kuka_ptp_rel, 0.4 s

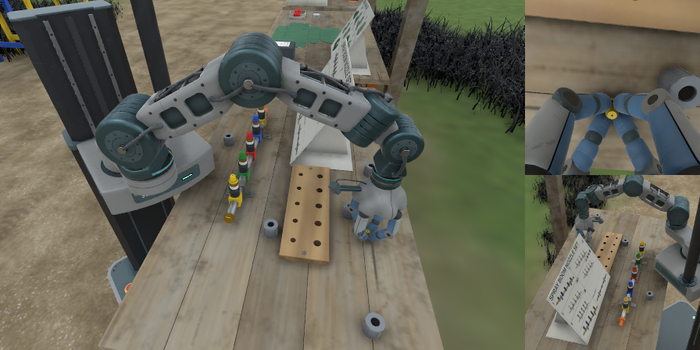R joints 0 -47 54 68 0 58 -46, 564 362 21, 0 0 -100, -5 100 0, 11, tips 0 -15 158, 15 0 159, 0 15 159, -15 0 159. Torso joints 587. Base. Camera 776 -108 588, -61 46 -65, 61 79 -2

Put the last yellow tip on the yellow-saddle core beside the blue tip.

PTP_REL {A1 -0.01, A2 0.01, A3 -0.46, A4 0.03, A5 0.01, A6 0.41, A7 0.00}
GRIP(0.0)
SET_thumb({thumb_x 0.0, thumb_y 6.7, thumb_z -3.2})
SET_index({index_x -10.7, index_y 0.0, index_z -5.3})
SET_middle({middle_x 0.0, middle_y -10.8, middle_z -5.2})
SET_ring({ring_x 10.8, ring_y 0.0, ring_z -5.2})
